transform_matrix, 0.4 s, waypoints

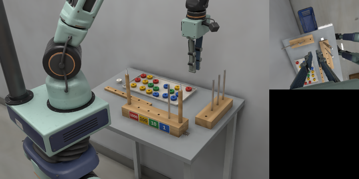R 486 -114 252, -1 1 -100, -98 -17 1, 18. Base. Camera -379 -819 781, 55 68 -49, 75 -66 -7
matrix: 0.175 -0.985 -0.009 0.486 -0.985 -0.175 0.009 -0.114 -0.010 0.007 -1.000 0.252; gripper: 0.018
base: 0.000 0.000 0.000

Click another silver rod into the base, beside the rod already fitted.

matrix: 0.175 -0.985 0.000 0.554 -0.985 -0.175 0.004 -0.146 -0.004 -0.001 -1.000 0.237; gripper: 0.026
